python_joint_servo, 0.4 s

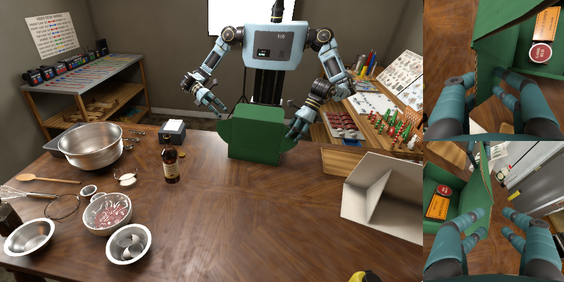R joints 15 33 -6 99 90 -63 -11, 554 -164 1129, 46 82 -34, 72 -12 68, 26, tips 19 -21 131, 19 21 131, -19 21 131, -19 -21 131. L joints 33 32 -30 98 51 -77 38, 572 145 1059, 40 -38 -83, -92 -17 -36, 4, tips 19 8 131, 19 -13 131, -19 -15 131, -19 6 131. Torso joints 857. Base. Camera 1423 58 1581, -79 -24 -56, -29 96 -1
right.servo_j([0.263, 0.575, -0.107, 1.730, 1.564, -1.097, -0.195])
right.gripper.move(0.026)
right.move_thumb(0.019, -0.021, 0.131)
right.move_index(0.019, 0.021, 0.131)
right.move_middle(-0.019, 0.021, 0.131)
right.move_ring(-0.019, -0.021, 0.131)
left.servo_j([0.578, 0.551, -0.528, 1.710, 0.882, -1.348, 0.666])
left.gripper.move(0.004)
left.move_thumb(0.019, 0.008, 0.131)
left.move_index(0.019, -0.013, 0.131)
left.move_middle(-0.019, -0.015, 0.131)
left.move_ring(-0.019, 0.006, 0.131)
torso.move(0.857)
base.move(0.000, 0.000, 0.000)

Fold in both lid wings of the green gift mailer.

right.servo_j([0.604, 0.673, -0.434, 1.759, 1.049, -1.390, 0.611])
right.move_ring(-0.019, -0.022, 0.131)
left.servo_j([0.578, 0.551, -0.528, 1.709, 0.882, -1.348, 0.665])
left.gripper.move(0.000)
left.move_thumb(0.019, 0.000, 0.128)
left.move_index(0.019, 0.000, 0.126)
left.move_middle(-0.019, -0.002, 0.126)
left.move_ring(-0.019, -0.005, 0.125)
